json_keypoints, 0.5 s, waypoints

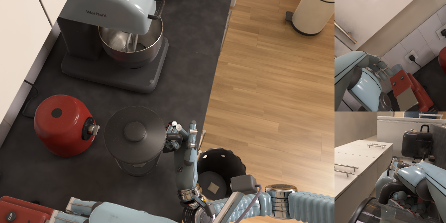R 591 -292 1117, 81 3 58, 0 -100 6, 0, tips 55 137 65, 23 75 76, 5 80 79, -13 76 71, -31 81 81. L 599 -38 1360, 0 0 -100, -100 0 0, 108, tips 16 -23 126, 25 -155 127, 6 -155 127, -11 -156 122, -28 -156 103. Camera 525 -14 1847, 9 -42 -90, -97 -25 2
{"right": {"points": [493.5, -295.8, 1048.0, 591.3, -281.7, 1116.9, 591.3, -301.6, 1118.1], "thumb": [55.4, 137.1, 65.1], "index": [23.1, 75.1, 75.9], "middle": [5.1, 80.1, 79.2], "ring": [-12.6, 76.4, 71.4], "little": [-31.0, 81.2, 81.0]}, "left": {"points": [598.8, -38.3, 1480.5, 534.6, -38.2, 1360.6, 662.6, -38.2, 1360.4], "thumb": [16.1, -22.9, 126.4], "index": [24.9, -155.2, 127.3], "middle": [6.5, -155.1, 127.3], "ring": [-11.4, -155.8, 122.5], "little": [-27.9, -155.7, 103.1]}}

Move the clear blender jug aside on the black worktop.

{"right": {"points": [494.0, -295.4, 1049.2, 591.2, -281.4, 1118.9, 591.2, -301.4, 1120.0], "thumb": [55.9, 137.0, 65.1], "index": [23.6, 74.6, 74.6], "middle": [5.2, 80.0, 78.7], "ring": [-12.6, 76.3, 71.8], "little": [-31.4, 81.6, 81.9]}, "left": {"points": [597.7, -37.4, 1480.9, 533.7, -37.4, 1360.9, 661.7, -37.4, 1360.9]}}
